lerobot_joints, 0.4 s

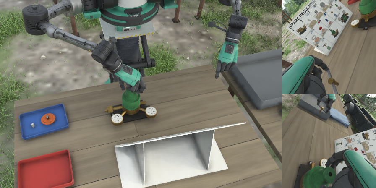R joints 113 53 -100 98 114 -57 -26, 526 -125 162, -1 -1 -100, 40 92 -2, 46, tips 15 16 124, 24 77 126, 6 77 126, -10 42 60, -22 40 54. L joints 72 78 -55 110 91 -64 -5, 504 288 142, -1 0 -100, -82 58 1, 43, tips 15 -8 124, 15 -86 125, 6 -45 63, -10 -43 56, -22 -42 51. Torso joints 228. Base. Camera 1217 -322 982, -61 21 -76, 29 96 4
{"right_j1.pos": 113.0, "right_j2.pos": 52.5, "right_j3.pos": -99.9, "right_j4.pos": 98.2, "right_j5.pos": 114.2, "right_j6.pos": -57.4, "right_j7.pos": -26.1, "right_grip.pos": 48, "right_thumb_x.pos": 14.7, "right_thumb_y.pos": 16.4, "right_thumb_z.pos": 124.2, "right_index_x.pos": 24.1, "right_index_y.pos": 77.2, "right_index_z.pos": 125.7, "right_middle_x.pos": 5.9, "right_middle_y.pos": 77.2, "right_middle_z.pos": 125.8, "right_ring_x.pos": -10.0, "right_ring_y.pos": 41.6, "right_ring_z.pos": 60.3, "right_little_x.pos": -21.5, "right_little_y.pos": 39.9, "right_little_z.pos": 54.3, "left_j1.pos": 71.7, "left_j2.pos": 77.5, "left_j3.pos": -55.1, "left_j4.pos": 110.2, "left_j5.pos": 91.0, "left_j6.pos": -63.7, "left_j7.pos": -4.6, "left_grip.pos": 44, "left_thumb_x.pos": 15.3, "left_thumb_y.pos": -7.7, "left_thumb_z.pos": 124.4, "left_index_x.pos": 14.9, "left_index_y.pos": -85.5, "left_index_z.pos": 125.3, "left_middle_x.pos": 6.1, "left_middle_y.pos": -44.8, "left_middle_z.pos": 62.9, "left_ring_x.pos": -10.4, "left_ring_y.pos": -43.4, "left_ring_z.pos": 55.7, "left_little_x.pos": -21.9, "left_little_y.pos": -41.6, "left_little_z.pos": 51.1, "t1.pos": 227.6, "forward.pos": 0.0, "left.pos": 0.0, "turn_left.pos": 0.0}

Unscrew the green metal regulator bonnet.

{"right_j1.pos": 124.6, "right_j2.pos": 52.8, "right_j3.pos": -111.0, "right_j4.pos": 113.4, "right_j5.pos": 80.8, "right_j6.pos": -54.9, "right_j7.pos": 41.6, "right_grip.pos": 48, "right_thumb_x.pos": 14.5, "right_thumb_y.pos": 16.4, "right_thumb_z.pos": 124.3, "right_index_x.pos": 24.1, "right_index_y.pos": 77.5, "right_index_z.pos": 125.6, "right_middle_x.pos": 6.2, "right_middle_y.pos": 77.7, "right_middle_z.pos": 125.8, "right_ring_x.pos": -10.0, "right_ring_y.pos": 39.6, "right_ring_z.pos": 64.3, "right_little_x.pos": -21.5, "right_little_y.pos": 38.9, "right_little_z.pos": 58.3, "left_j1.pos": 71.7, "left_j2.pos": 77.6, "left_j3.pos": -55.1, "left_j4.pos": 110.2, "left_j5.pos": 91.0, "left_j6.pos": -63.7, "left_j7.pos": -4.7, "left_grip.pos": 29, "left_thumb_x.pos": 16.1, "left_thumb_y.pos": -20.6, "left_thumb_z.pos": 123.7, "left_index_x.pos": 16.4, "left_index_y.pos": -73.0, "left_index_z.pos": 125.4, "left_middle_x.pos": 6.1, "left_middle_y.pos": -44.9, "left_middle_z.pos": 62.8, "left_ring_x.pos": -10.6, "left_ring_y.pos": -43.7, "left_ring_z.pos": 55.4, "left_little_x.pos": -21.2, "left_little_y.pos": -40.9, "left_little_z.pos": 51.3, "t1.pos": 227.6, "forward.pos": -0.1, "left.pos": 0.0, "turn_left.pos": 0.0}
